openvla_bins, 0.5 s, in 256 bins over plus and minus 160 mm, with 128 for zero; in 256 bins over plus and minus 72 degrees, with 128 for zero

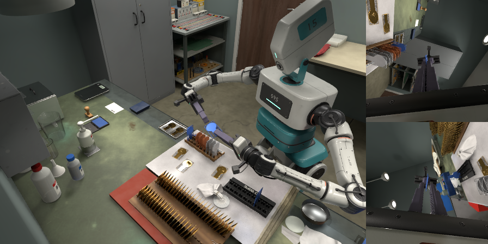R 103 -15 1170, 31 60 -74, 41 61 67, 16. L 150 48 1084, -56 -42 72, -42 -61 -67, 1. Base. Camera 942, -3 -80 -60

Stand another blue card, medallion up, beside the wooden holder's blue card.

140 143 107 128 128 128 31 128 128 128 128 128 128 0 128 128 128
